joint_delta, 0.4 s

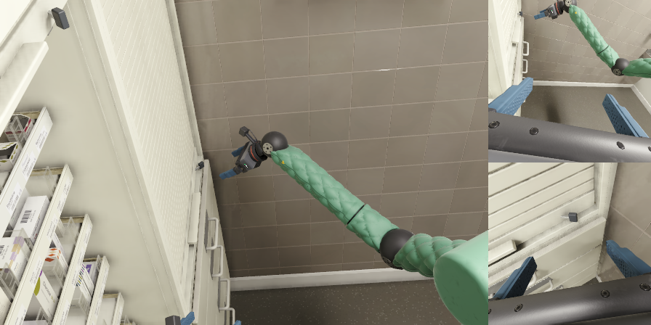R joints 42 18 -9 73 -139 62 -23, 1080 -322 215, 74 34 -58, 42 -91 0, 110. L joints 11 17 8 134 -102 92 -20, 596 183 347, 34 -86 -39, -90 -42 14, 110. Torso joints 758. Camera 8 539 1409, 57 -49 -66, -71 -70 -9

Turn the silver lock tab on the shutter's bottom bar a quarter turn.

R473515511550511513513500 L500500499499499500499500
